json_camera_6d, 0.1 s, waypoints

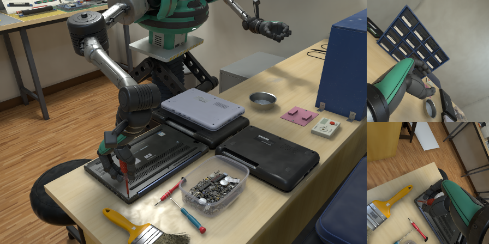R -135 124 768, 26 82 51, -91 2 42, 10, tips 16 33 124, 24 59 125, 6 57 125, -10 44 56, -22 42 50. L 373 -357 1317, -19 52 -83, -98 -5 20, 42, tips 15 -18 124, 23 -75 126, 6 -75 125, -10 -40 66, -21 -39 60. Base. Camera 584, -2 -86 -51
{"right": {"position": [-0.135, 0.124, 0.768], "rotation": [-0.335, 0.567, -0.752, -0.907, 0.022, 0.421], "gripper": 0.010, "thumb": [0.016, 0.033, 0.124], "index": [0.024, 0.059, 0.125], "middle": [0.006, 0.057, 0.125], "ring": [-0.010, 0.044, 0.056], "little": [-0.022, 0.042, 0.050]}, "left": {"position": [0.373, -0.357, 1.317], "rotation": [-0.058, -0.850, -0.524, -0.979, -0.054, 0.196], "gripper": 0.042, "thumb": [0.015, -0.018, 0.124], "index": [0.023, -0.075, 0.126], "middle": [0.006, -0.075, 0.125], "ring": [-0.010, -0.040, 0.066], "little": [-0.021, -0.039, 0.060]}, "base": [0.000, 0.000, 0.000]}

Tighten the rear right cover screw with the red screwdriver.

{"right": {"position": [-0.135, 0.125, 0.770], "rotation": [-0.417, 0.555, -0.719, -0.873, -0.024, 0.488], "gripper": 0.001, "thumb": [0.017, 0.050, 0.118], "index": [0.022, 0.051, 0.122], "middle": [0.006, 0.051, 0.123], "ring": [-0.010, 0.044, 0.056], "little": [-0.021, 0.042, 0.050]}, "left": {"position": [0.373, -0.357, 1.316], "rotation": [-0.058, -0.850, -0.524, -0.979, -0.054, 0.195], "gripper": 0.042, "thumb": [0.015, -0.018, 0.125], "index": [0.023, -0.075, 0.126], "middle": [0.006, -0.075, 0.125], "ring": [-0.010, -0.041, 0.066], "little": [-0.021, -0.039, 0.060]}, "base": [0.000, 0.001, 0.000]}
